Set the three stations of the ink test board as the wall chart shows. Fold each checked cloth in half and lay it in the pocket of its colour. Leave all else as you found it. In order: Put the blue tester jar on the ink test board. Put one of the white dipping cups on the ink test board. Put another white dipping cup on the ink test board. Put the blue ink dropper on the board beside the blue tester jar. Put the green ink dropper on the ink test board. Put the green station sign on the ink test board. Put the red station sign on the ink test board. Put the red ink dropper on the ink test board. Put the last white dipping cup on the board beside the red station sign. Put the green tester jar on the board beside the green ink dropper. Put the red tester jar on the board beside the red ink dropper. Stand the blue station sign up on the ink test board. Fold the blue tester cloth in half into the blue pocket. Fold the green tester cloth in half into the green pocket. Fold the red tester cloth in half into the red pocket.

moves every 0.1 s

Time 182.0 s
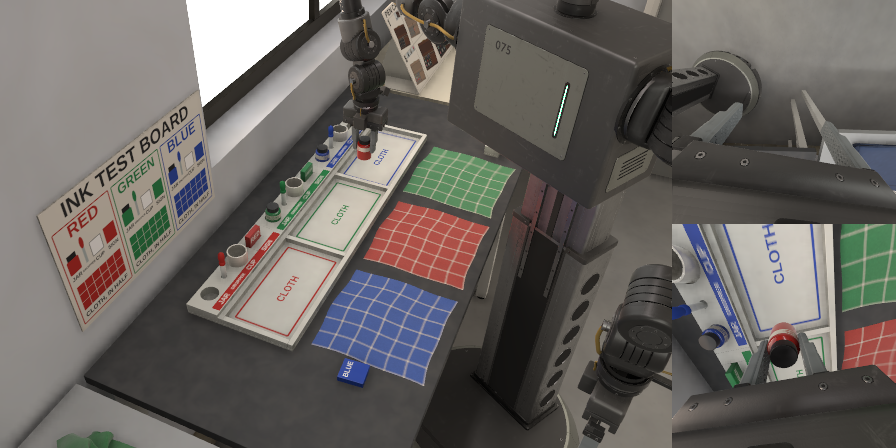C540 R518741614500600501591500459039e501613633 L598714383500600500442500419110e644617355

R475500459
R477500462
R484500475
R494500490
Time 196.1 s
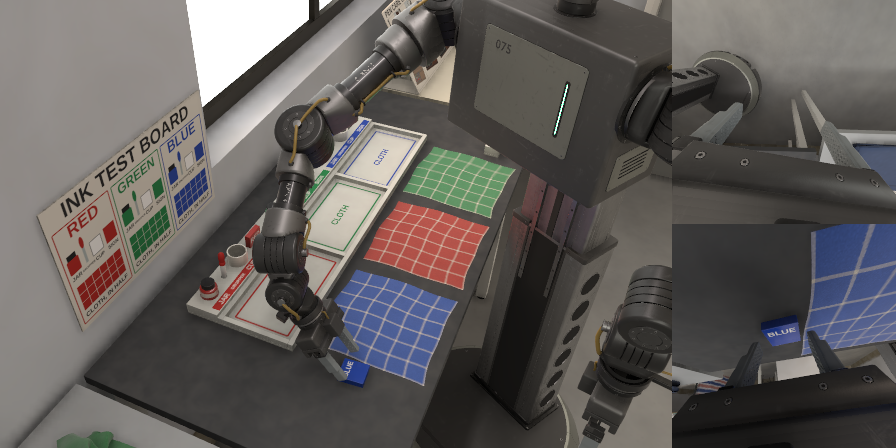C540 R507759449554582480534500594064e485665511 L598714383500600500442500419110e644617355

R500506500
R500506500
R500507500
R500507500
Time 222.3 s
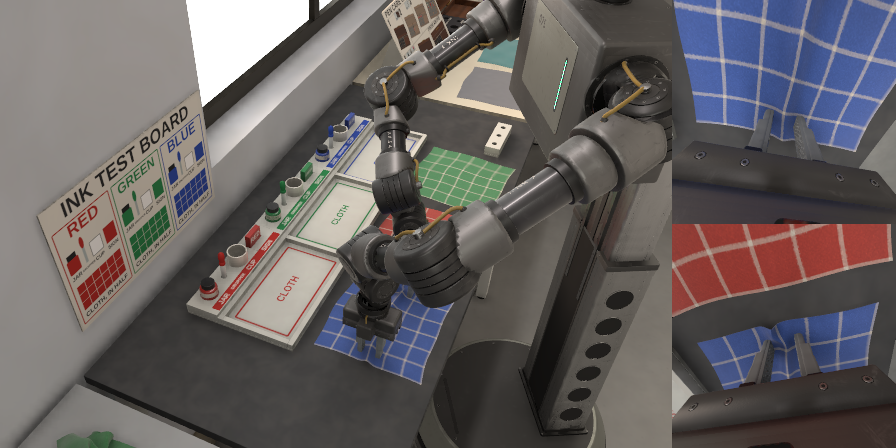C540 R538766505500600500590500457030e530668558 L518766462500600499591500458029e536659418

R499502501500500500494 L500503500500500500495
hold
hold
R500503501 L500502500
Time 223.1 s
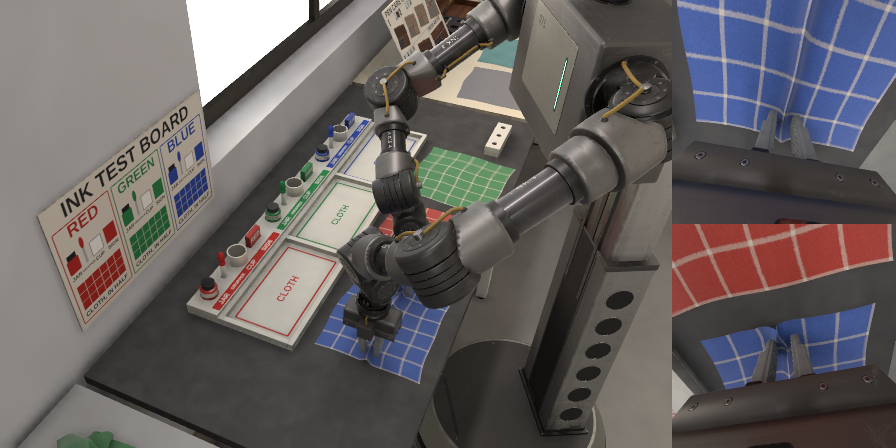C540 R538766505500600500590500457020e530669558 L518766462500600500591500458020e536659417

R500502501500500500494 L500503500500500500494
hold
R499503500
hold
R499503501500500500493 L499503500500500500493
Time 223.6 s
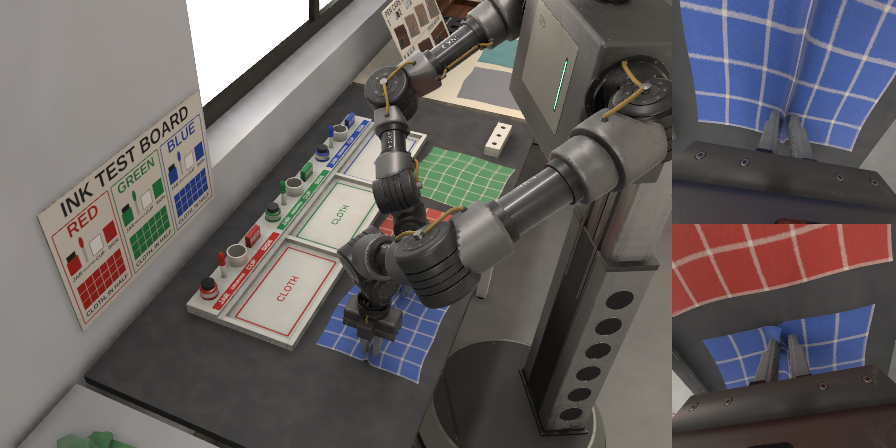C540 R538766505500600500590500457008e530669558 L518766462500600500591500458008e536659417

R499502501500500500493 L499503500500500500493
L499503500500500500495
R500503501500500500495
L500502500
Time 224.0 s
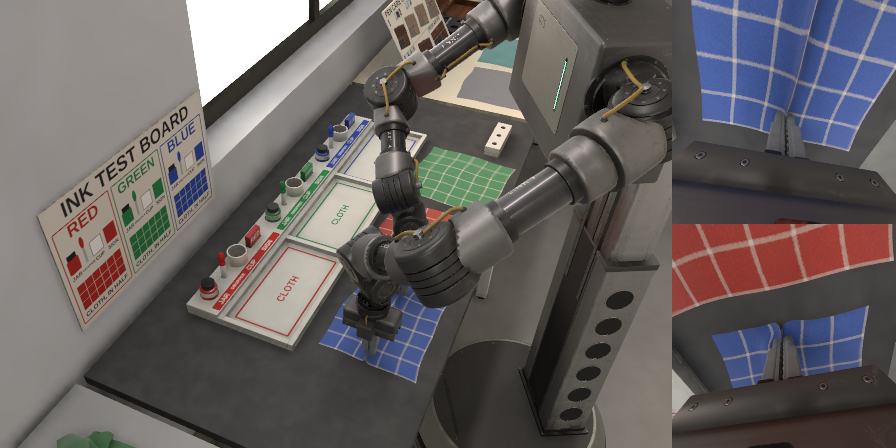C540 R538766505500600500590500457002e530669558 L518766462500600500591500458002e536659417

hold
L500503500
R500502501
hold
R500503501
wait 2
R500501501 L500501500
R500498501 L500498500500500499500
R500494501 L500494499
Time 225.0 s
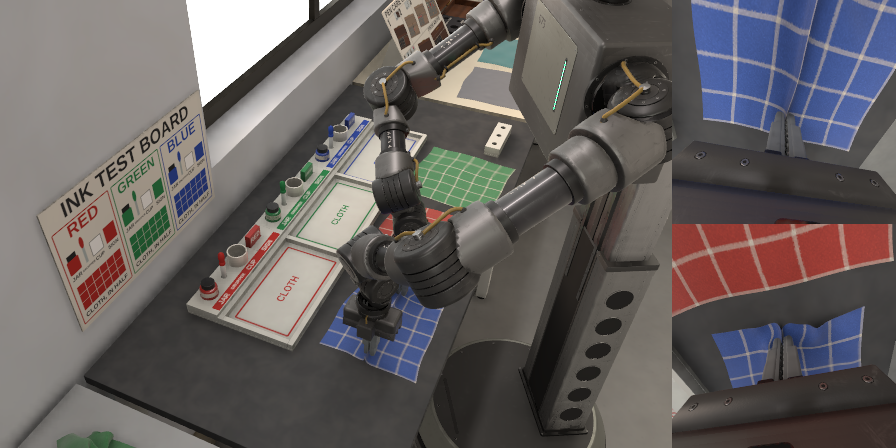C540 R538766505500600500591500457002e530668559 L518766462500600500591500457002e536659417

R500490501 L500490499
R500487500 L500486500
R500485500 L500484500
R500482500 L499482500
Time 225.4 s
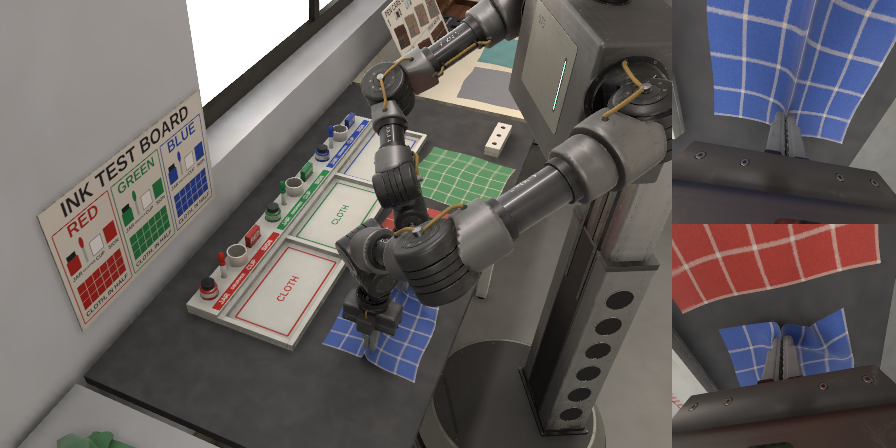C540 R538761505500600500590500457002e528666559 L518761462500600500591500458002e535656416

R500481501 L500482500
R500481501 L500480500
R500481500e492482497 L500480500
R500480500e491477495 L500480499
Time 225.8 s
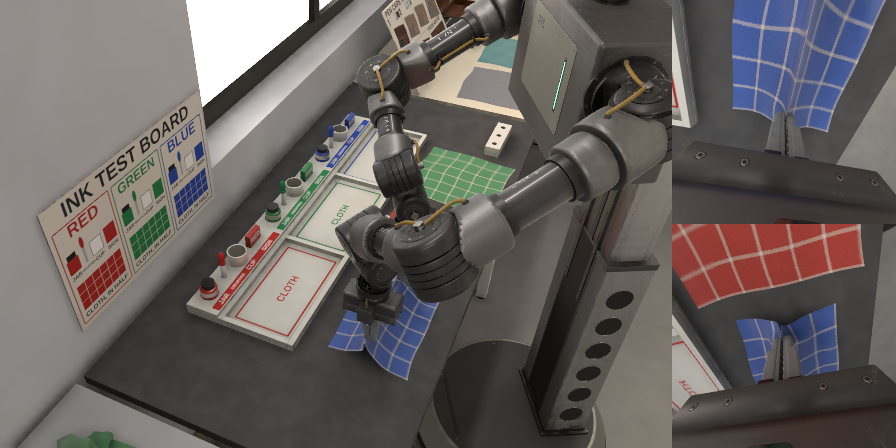C540 R538754505500600500590500457002e525661560 L518753462500600500591500458002e535651414

R501480500e492479495 L500481499
R501481500e492478496 L500481500
R500481501e492476495 L500481501
R500480501e493478497 L500480500
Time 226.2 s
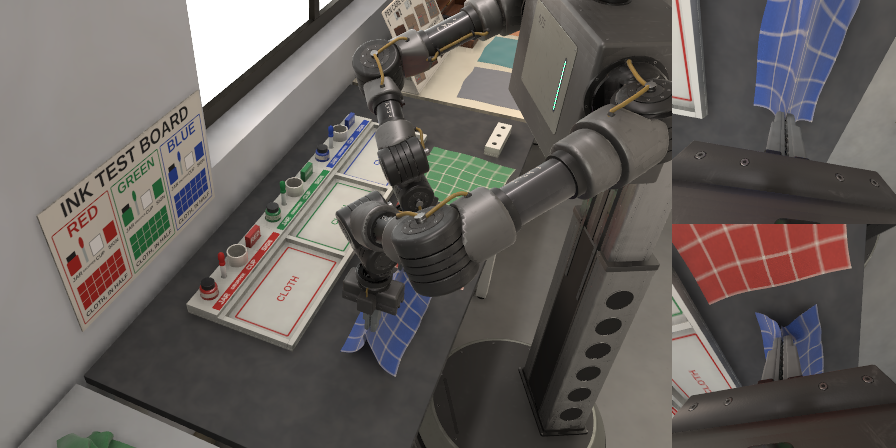C540 R538746505499600500590500457002e522652558 L518746462500600500591500458002e534646412

R500480501e494482499 L500481500
R500480500e495480497 L500480499
R500481500e495476495 L500481500
R500480500e495477497 L500480500
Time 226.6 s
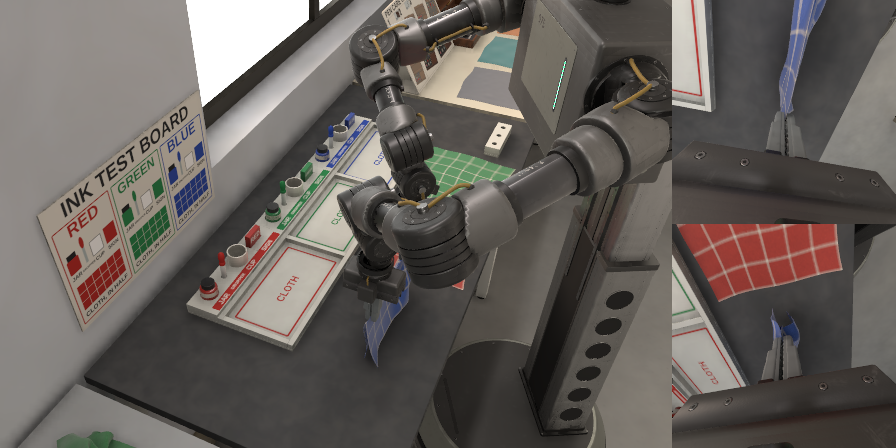C540 R538738505500600500590500457002e520644557 L518738462500600500591500458002e533641411

R501481501e496483499 L500481500
R500482500e497486500 L500481500
R500484501 L500484500
R500487500 L500488500
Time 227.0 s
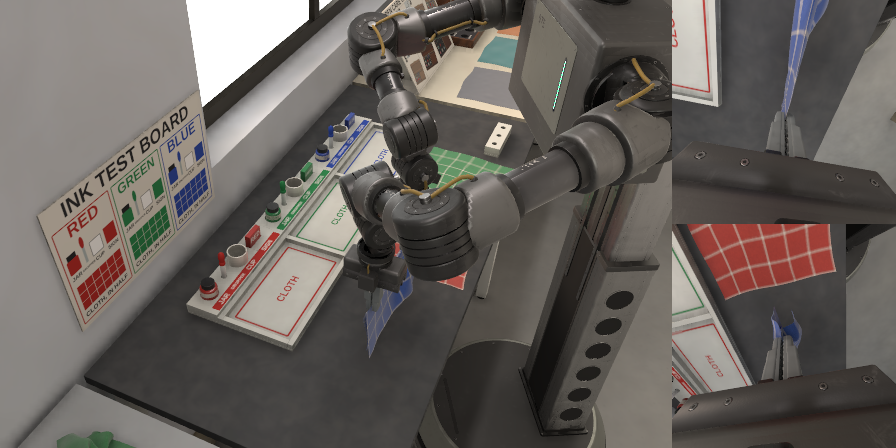C540 R538731505500600500590500457002e518638557 L518731462500600500591500458002e533636410

R501491500e498487499 L500491500
R501495500 L500495500
hold
hold
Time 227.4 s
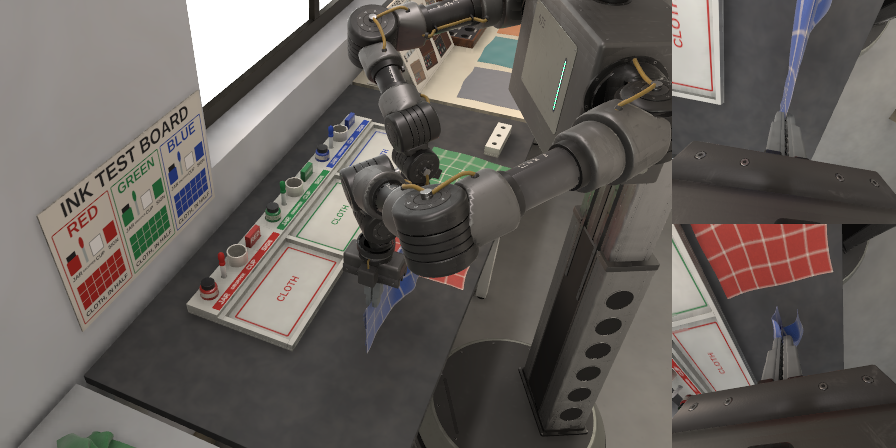C540 R538728505500600500590500457002e518634556 L518728462501600500591499458002e532635409

hold
hold
hold
hold
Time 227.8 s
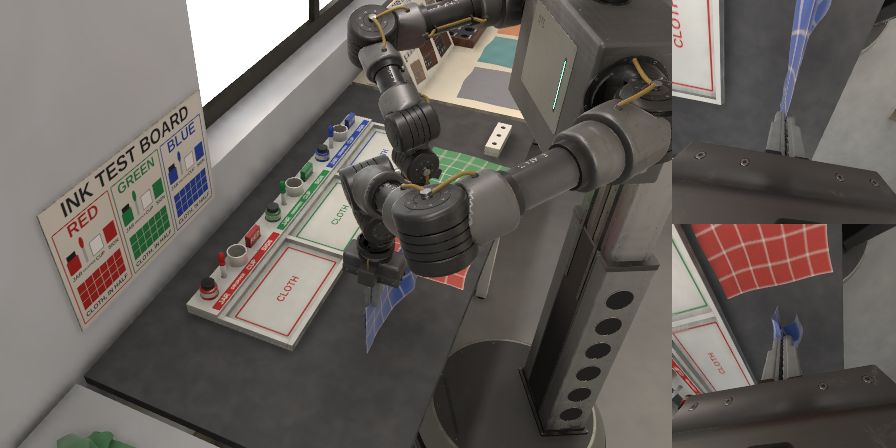C540 R538728505500600500590500457002e518634556 L518728462501600500591500458002e532635409

hold
hold
hold
hold
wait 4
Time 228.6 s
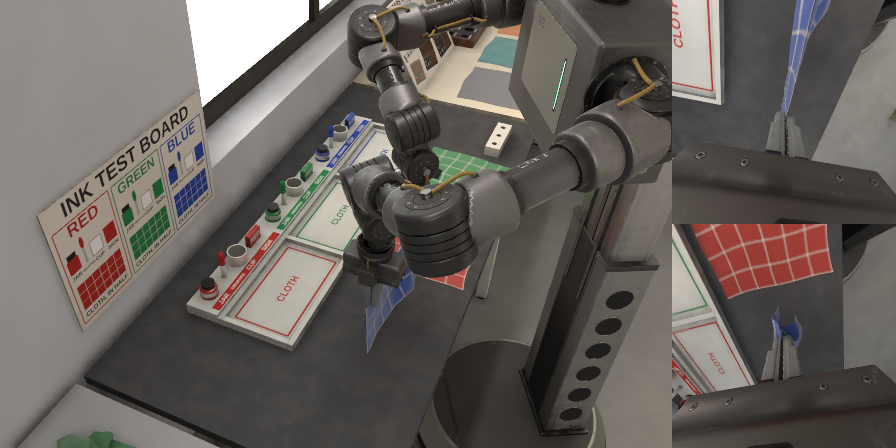C540 R538728505500600500590500457002e518634556 L518728462501600500591500458002e532635409

B500500496
B500500488
R500500501 B500500477
B500500466
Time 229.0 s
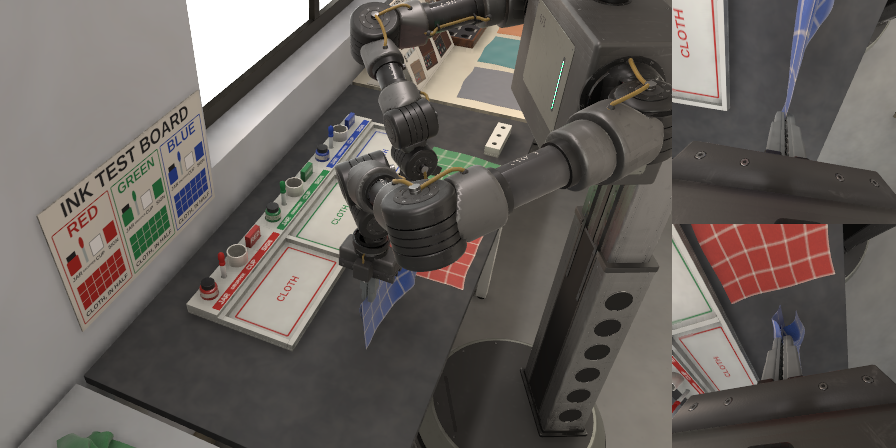C540 R537728509500600500588500453002e519634560 L515728467500600500589500453002e529635413

B500500457
R500500502500501499500 L499499502500501500500 B500500448
R500500502 B500500440
B500500433
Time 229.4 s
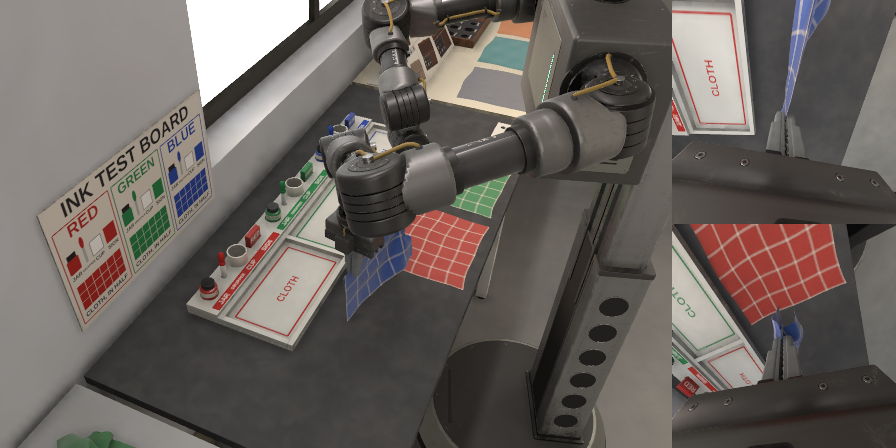C540 R537728524500600500579500439002e526634576 L508728486501600500579500439002e514635429

B500500427
B500500423
B499500420
B499500418
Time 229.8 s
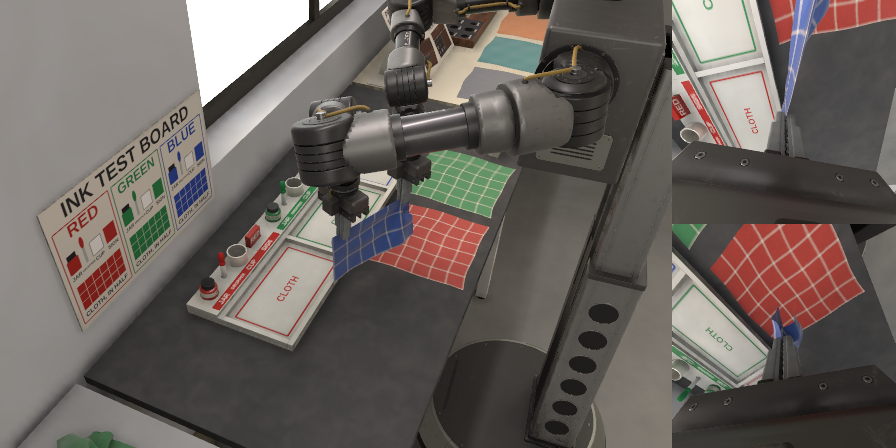C540 R540728545500600500563499422002e542634598 L504728515501600500563500423002e496635457

L501500500 B500500419
B500500420
B500500423
B500500426
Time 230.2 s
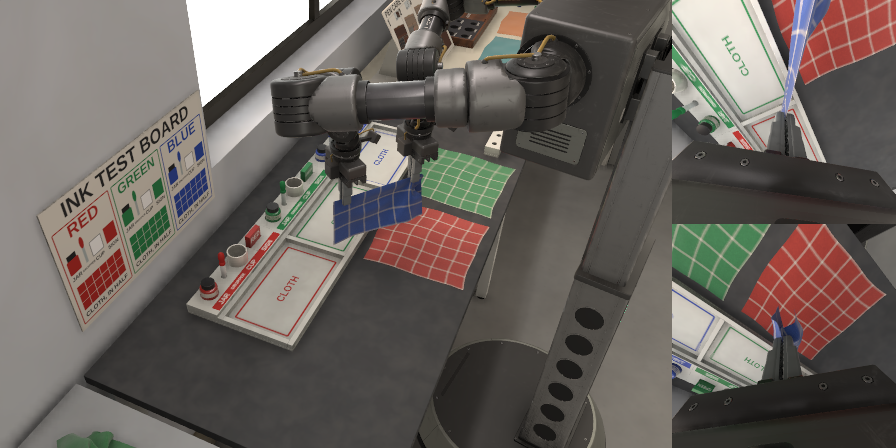C540 R547728563500600499546499411002e563634616 L506728541501600500546500411002e485635490

B500500431
B499500437
B499500446
B500500454
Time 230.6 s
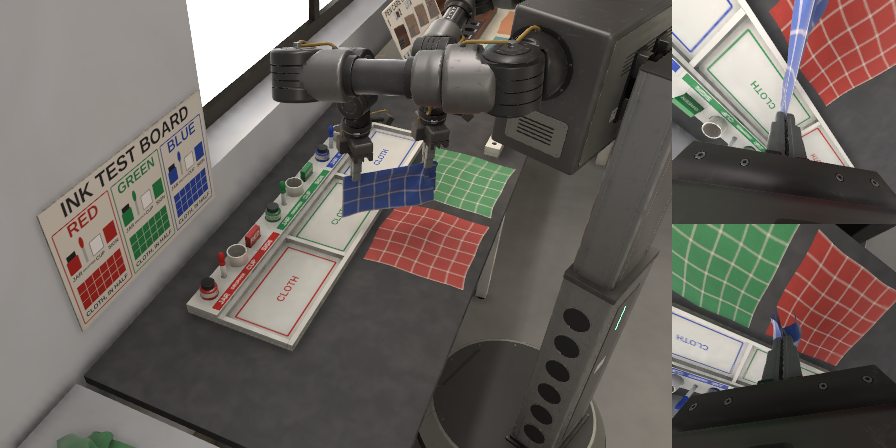C540 R558728579500600499526499404002e582634627 L513728566501600500527500404002e482635518

B500500464
L499500499 B500500474
R500500499 L499500498 B500500484
R500500498
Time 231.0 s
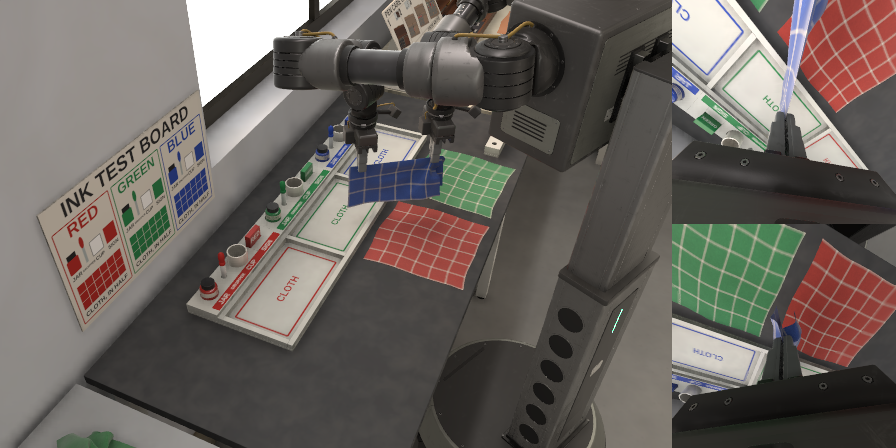C540 R562728584500600499520499402002e591634631 L516728574501600500520500402002e482635530

hold
L499500499
hold
hold
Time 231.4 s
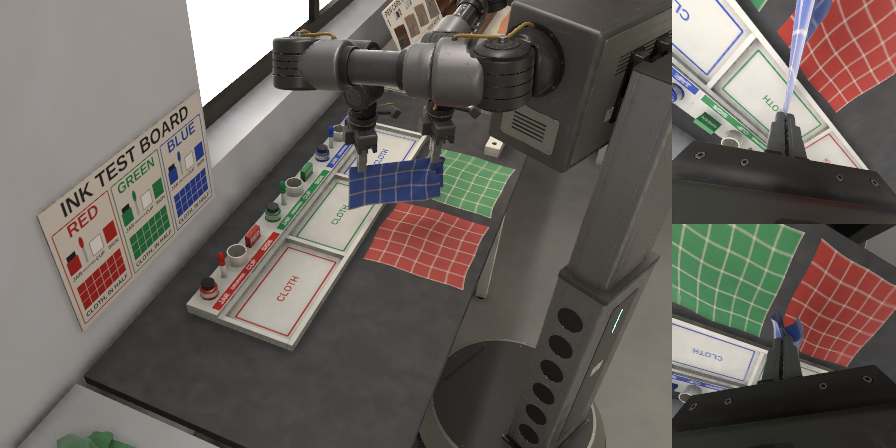C540 R562728583500600500520500402002e591634630 L516728574501600500520500402002e482635530

hold
hold
R499500506501498500500 L499500503501498501500
R497500513503496501500 L498500507502496501500
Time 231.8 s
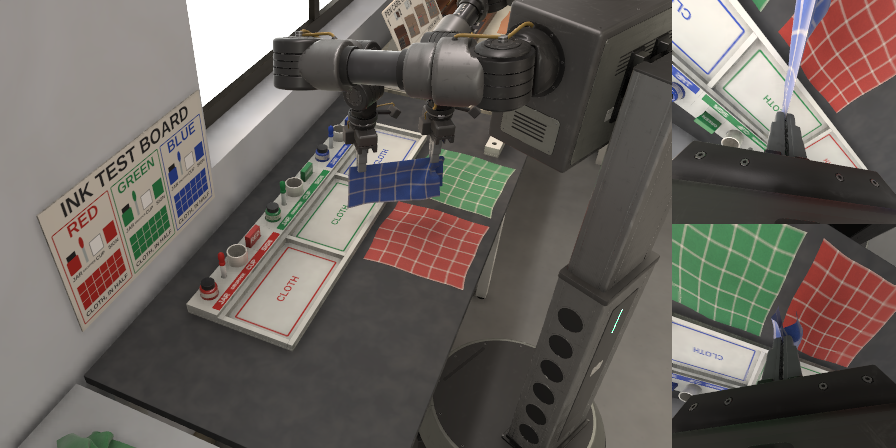C540 R562728585500600500521500402002e591634631 L516729574500600501522501402002e482635530

R495500522504493501500 L498500512504494501500
R494500529505492501500 L497500517505492502500
R491500537506490502500 L496500521506490502500
R489500543507488503500 L495500524507488503500
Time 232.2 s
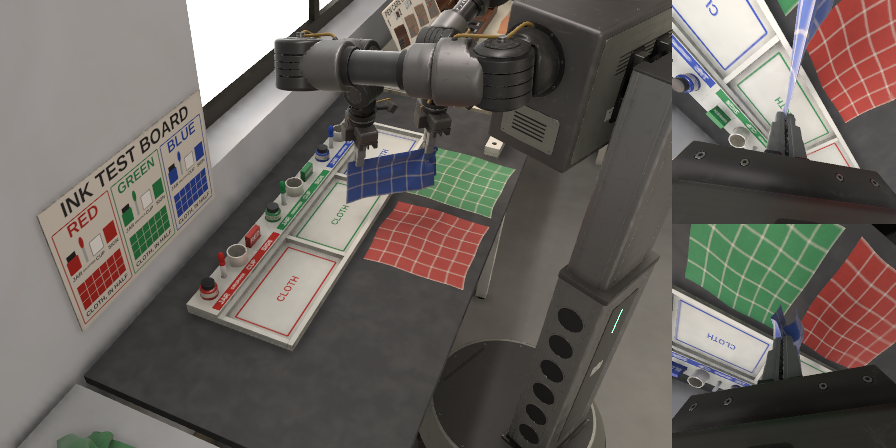C540 R559729597497600507533508406002e593632633 L514729581498600507533508406002e483636531

R486500549508486503500 L495500527508486503500
R485500551508486503500e509486513 L495500529508485504500
R483500552508485504500 L494499530508485505500
R482500551508485505500 L495499530508485505500
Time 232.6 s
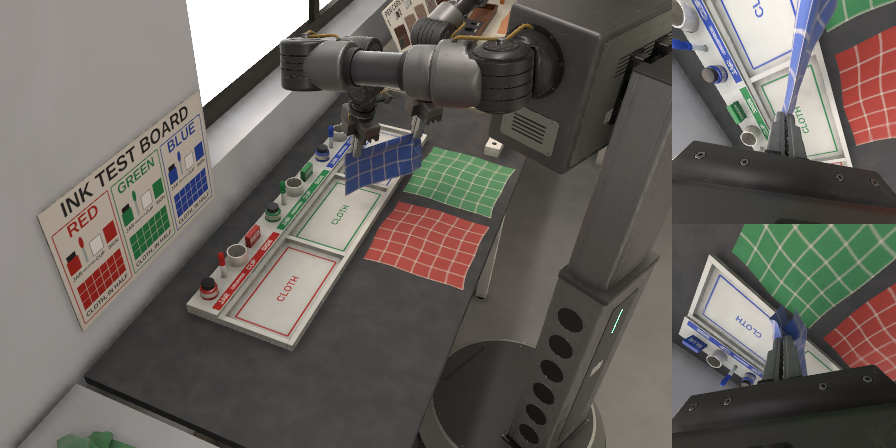C540 R553729617491598516550519416002e597628639 L512729593490598516550519416002e485638535

R481499551508485506500 L495499530508485505500
R481499550508485506500 L496500529508485506500
R480499548508485507500e513495513 L496500529508485506500e514503520
R480500547507485507500e512496512 L496500528507485507500e516503522
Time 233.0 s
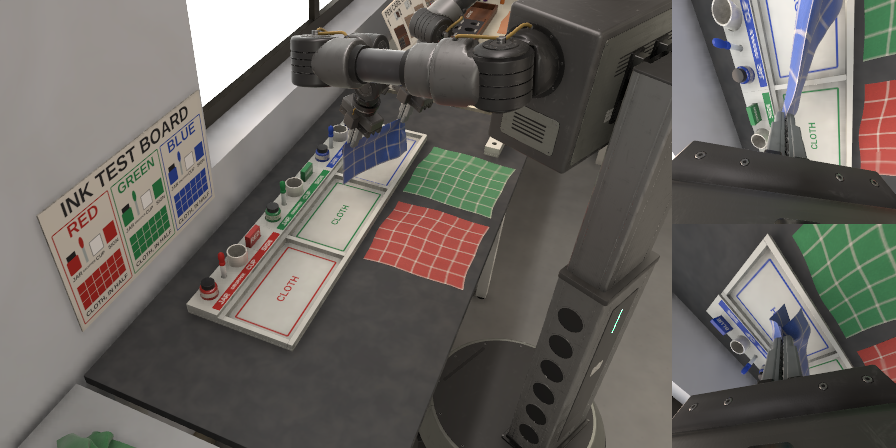C540 R545729636479595523564531430002e602626644 L511728604479595523564531430002e490640542

R478500545507485507500e513500512 L496500527507485507500e519502525
R477500544506485507500e518510515 L496501527506485507500
R477500542506485508500 L496500527506485508500
R476500541506485509500e518514513 L496500527505485508500
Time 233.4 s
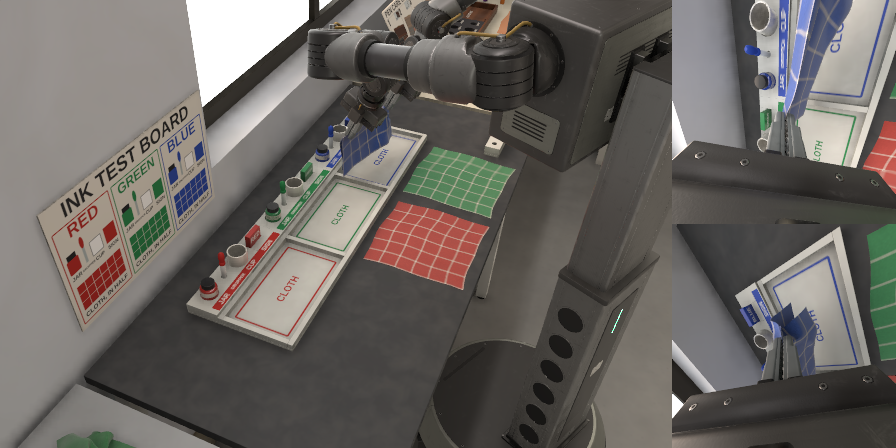C540 R536729653465590525573543447002e608628649 L509729615465590525573543447002e498641552

R475501539505485509500e515516510 L496500526505485508500
R474500536505485509500 L494499524505485508500
R477500530504489508500 L493500521504489508500
R481499524504493507500 L492499518503493507500
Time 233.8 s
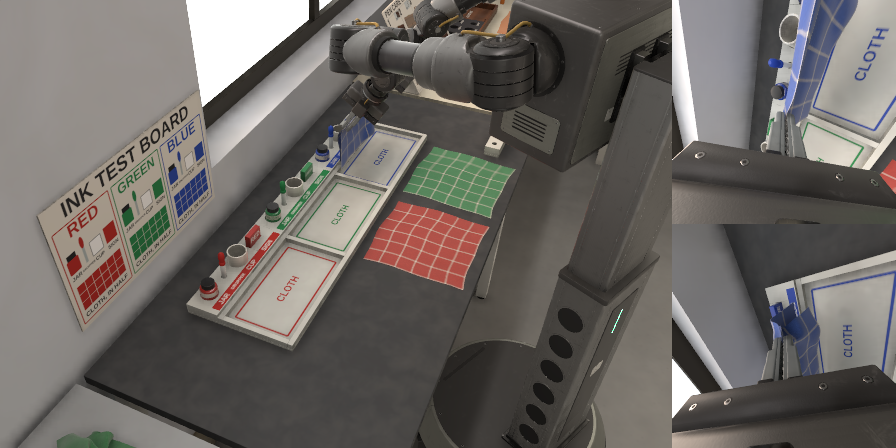C540 R527729667452585523576553463002e612633651 L507729624452584523576553463002e509643562

R486500517503497506500e503513500 L491500514503497506500
R490500511502499504500e504513500 L492500510502499504500
R494500506501500503500 L494500506501500503500
R496500503 L496499504
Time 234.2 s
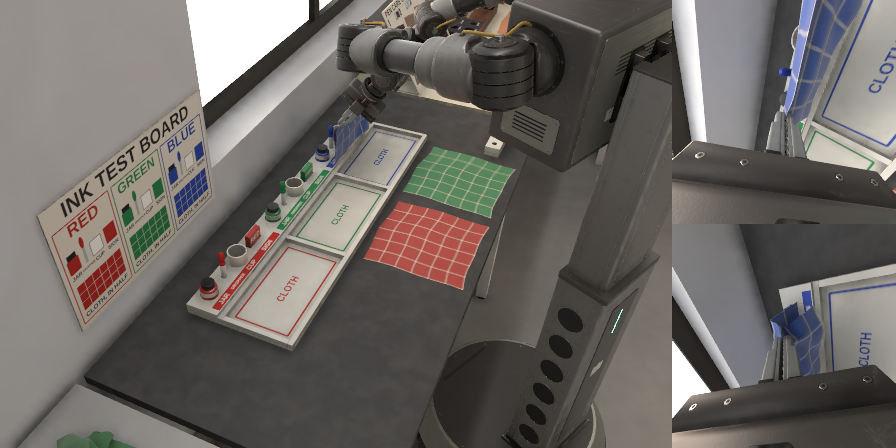C540 R524729671447581524574558466002e613637651 L504729628447581524574558466002e513644565

R498500501 L498499502501500501500
R499500500500500501500
hold
hold
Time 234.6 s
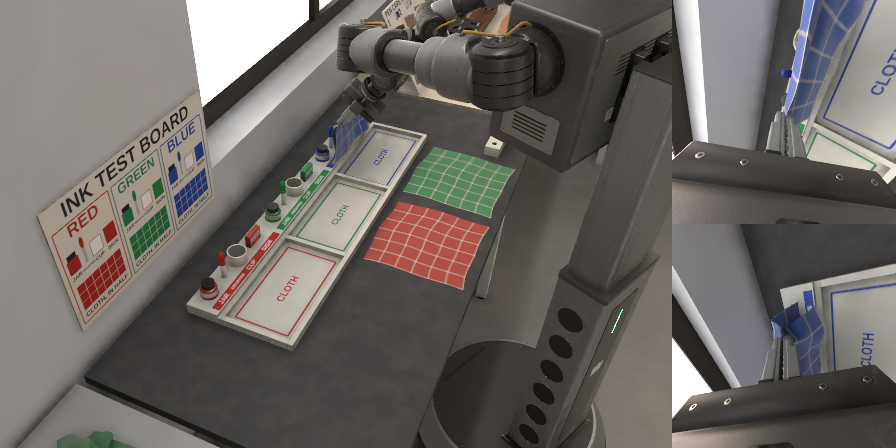C540 R523729671447581524573559466002e613638651 L504729629447581525574559467002e513644565

hold
hold
hold
hold
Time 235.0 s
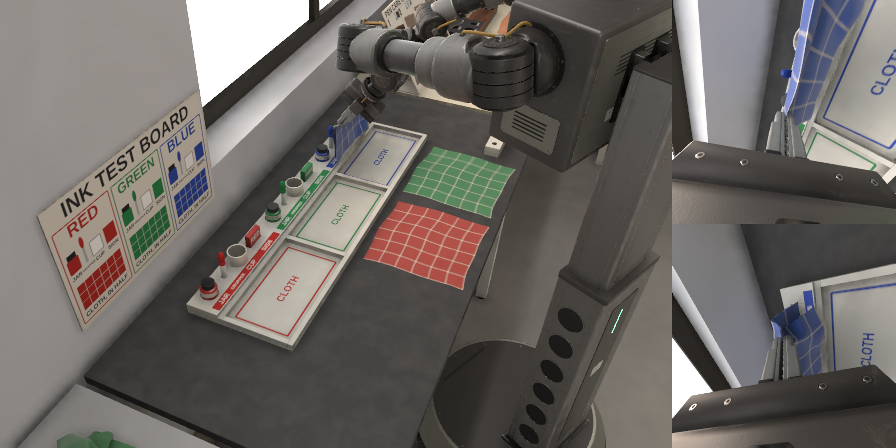C540 R523729671446581524573559466002e613638651 L504729629447581525574559466002e513644565

hold
hold
hold
R500502500 L501503499
R501505499 L502506499
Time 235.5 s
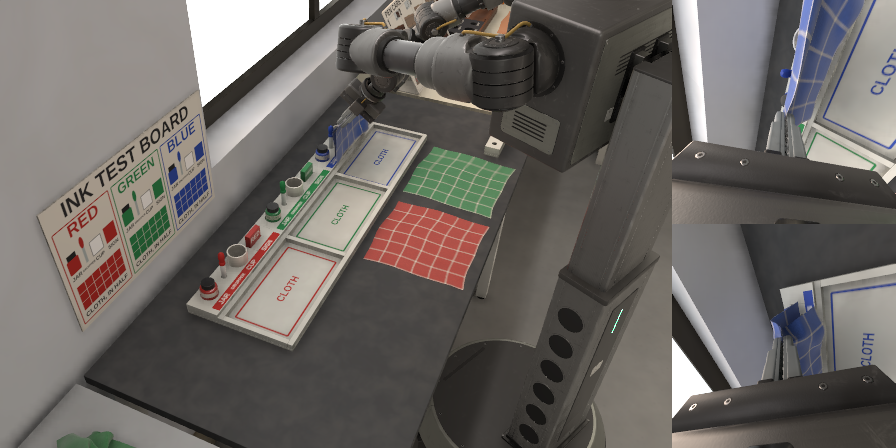C540 R523729671446581524573559466002e613638651 L504729629447581525574559466002e513644565

R504509498 L504509498
R506511497 L506511497
R509512496 L509512496
R511512495 L511512495
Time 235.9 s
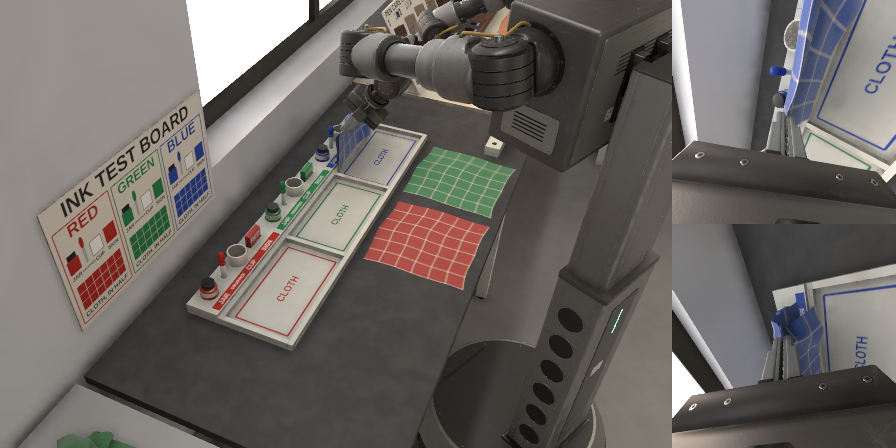C540 R526734670447581524574559466002e614641651 L506734627447581525574559466002e514647565

R513511494 L513511494
R514510494 L514511493
R514510494 L514510493
R514511494 L514510494
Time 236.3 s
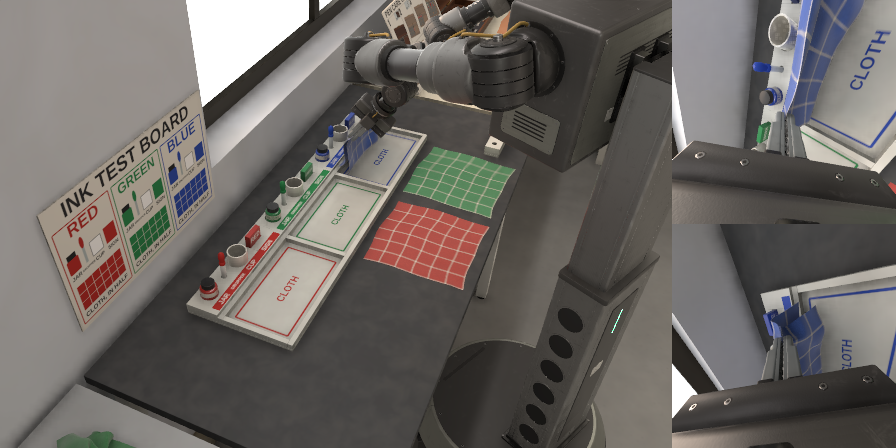C540 R531738668447581524573559466002e618643653 L512738625447581525574559467002e516651565

R514511494 L513511494
R513511494 L513512494
R513512494 L512512494
R513513495 L512512494
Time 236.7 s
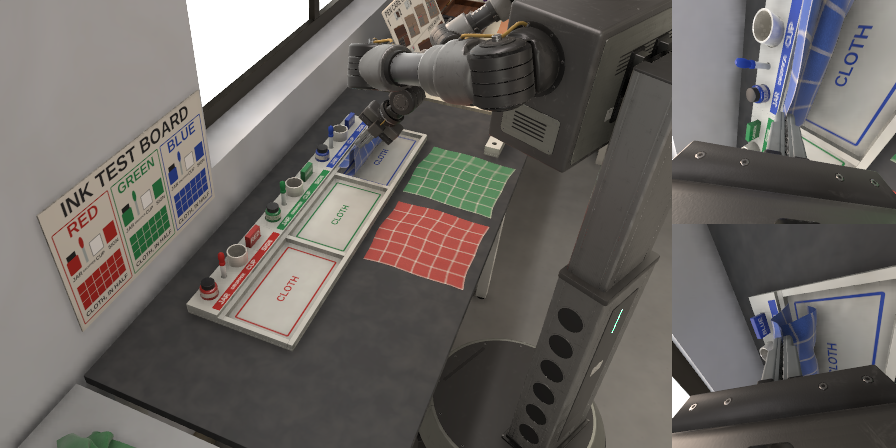C540 R536743665447581524573559466002e621645655 L517743623447581525574559466002e519654565

R512513494 L512512494
R512512495 L512512494
R512512495 L512513495
R512513494e512511502 L512513494
